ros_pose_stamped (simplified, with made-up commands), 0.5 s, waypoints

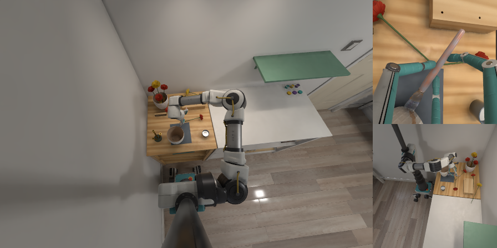R 580 -15 914, 40 -19 -90, -42 -91 0, 30, tips 0 -3 198, 26 16 200, -25 17 201. Base. Camera 73 -9 1850, 42 -3 -91, -8 -100 0
pose: {position: {x: 0.5798, y: -0.0147, z: 0.9141}, orientation: {x: 0.952, y: -0.209, z: 0.219, w: 0.050}}
gripper: {position: 0.0301}
thumb: {thumb_x: 0.0000, thumb_y: -0.0034, thumb_z: 0.1985}
index: {index_x: 0.0257, index_y: 0.0160, index_z: 0.1996}
middle: {middle_x: -0.0252, middle_y: 0.0175, middle_z: 0.2010}
base: {forward: 0.0000, left: 0.0000, turn_left: 0.000}

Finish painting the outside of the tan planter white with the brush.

pose: {position: {x: 0.5798, y: -0.0147, z: 0.9941}, orientation: {x: 0.938, y: -0.205, z: 0.272, w: 0.063}}
gripper: {position: 0.0337}
thumb: {thumb_x: 0.0000, thumb_y: 0.0156, thumb_z: 0.1904}
index: {index_x: 0.0250, index_y: 0.0009, index_z: 0.1976}
middle: {middle_x: -0.0271, middle_y: 0.0055, middle_z: 0.2000}
base: {forward: 0.0002, left: 0.0001, turn_left: 0.000}
